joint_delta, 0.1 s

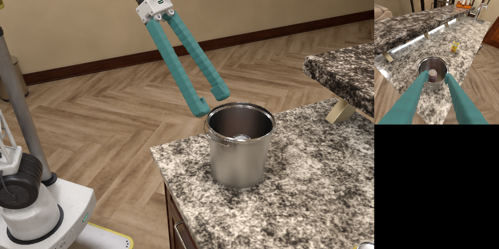R joints -35 -8 108 -35 57 -118, 695 202 237, 61 -16 -77, -24 -97 1, 77. Torso joints 180. Camera 960 -567 726, -33 75 -58, 92 38 -3

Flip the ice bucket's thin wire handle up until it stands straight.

R438491535416547658500
